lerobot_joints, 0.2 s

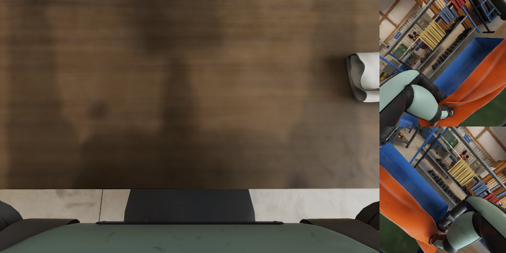R joints 113 45 -45 83 91 -115 88, 698 -85 145, 16 3 -99, 99 3 16, 4, tips 13 24 105, 18 39 104, 4 43 105. L joints 118 49 -55 82 95 -108 89, 697 82 145, 15 -3 -99, -99 2 -15, 3, tips 10 -29 105, 14 -43 105, 4 -45 104. Torso joints 70. Base. Head 0 55. Camera 257 0 254, 21 0 -98, 0 -100 0
{"right_j1.pos": 112.6, "right_j2.pos": 45.3, "right_j3.pos": -44.7, "right_j4.pos": 82.8, "right_j5.pos": 91.4, "right_j6.pos": -114.6, "right_j7.pos": 88.4, "right_grip.pos": 5, "right_thumb_x.pos": 12.5, "right_thumb_y.pos": 24.2, "right_thumb_z.pos": 104.6, "right_index_x.pos": 18.0, "right_index_y.pos": 38.7, "right_index_z.pos": 104.3, "right_middle_x.pos": 3.5, "right_middle_y.pos": 43.4, "right_middle_z.pos": 104.7, "left_j1.pos": 118.1, "left_j2.pos": 48.7, "left_j3.pos": -54.7, "left_j4.pos": 82.4, "left_j5.pos": 94.7, "left_j6.pos": -107.7, "left_j7.pos": 88.9, "left_grip.pos": 3, "left_thumb_x.pos": 10.1, "left_thumb_y.pos": -28.9, "left_thumb_z.pos": 104.9, "left_index_x.pos": 14.2, "left_index_y.pos": -43.0, "left_index_z.pos": 105.4, "left_middle_x.pos": 3.8, "left_middle_y.pos": -45.5, "left_middle_z.pos": 103.8, "t1.pos": 69.8, "forward.pos": 0.0, "left.pos": 0.0, "turn_left.pos": 0.0, "pan.pos": 0.0, "tilt.pos": 55.0}

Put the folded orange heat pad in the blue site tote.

{"right_j1.pos": 116.7, "right_j2.pos": 49.1, "right_j3.pos": -53.1, "right_j4.pos": 83.2, "right_j5.pos": 94.1, "right_j6.pos": -107.5, "right_j7.pos": 87.4, "right_grip.pos": 0, "right_thumb_x.pos": 14.2, "right_thumb_y.pos": 42.5, "right_thumb_z.pos": 98.8, "right_index_x.pos": 15.9, "right_index_y.pos": 27.7, "right_index_z.pos": 99.3, "right_middle_x.pos": 3.5, "right_middle_y.pos": 39.1, "right_middle_z.pos": 102.3, "left_j1.pos": 117.9, "left_j2.pos": 48.7, "left_j3.pos": -54.7, "left_j4.pos": 82.6, "left_j5.pos": 94.6, "left_j6.pos": -107.5, "left_j7.pos": 89.0, "left_grip.pos": 0, "left_thumb_x.pos": 14.8, "left_thumb_y.pos": -49.3, "left_thumb_z.pos": 97.4, "left_index_x.pos": 16.8, "left_index_y.pos": -29.7, "left_index_z.pos": 100.2, "left_middle_x.pos": 3.9, "left_middle_y.pos": -42.7, "left_middle_z.pos": 102.5, "t1.pos": 70.5, "forward.pos": 0.1, "left.pos": 0.0, "turn_left.pos": 0.0, "pan.pos": 0.0, "tilt.pos": 55.0}
